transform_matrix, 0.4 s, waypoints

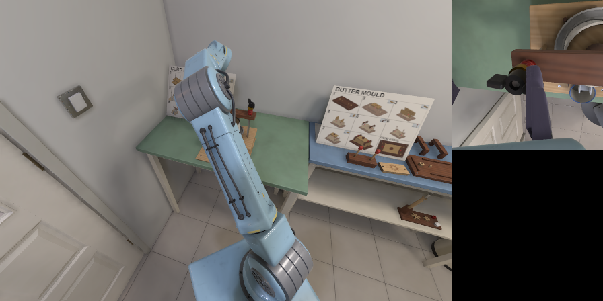R 715 -86 284, 41 -4 -91, -51 -84 -19, 72. Base. Head -23 46. Camera 14 153 677, 64 -27 -72, -39 -92 0
matrix: 0.757 -0.509 0.410 0.715 -0.543 -0.839 -0.041 -0.086 0.365 -0.192 -0.911 0.284; gripper: 0.072
base: 0.000 0.000 0.000
head: -0.402 0.801

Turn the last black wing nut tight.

matrix: 0.758 -0.510 0.407 0.706 -0.542 -0.839 -0.042 -0.083 0.363 -0.189 -0.913 0.283
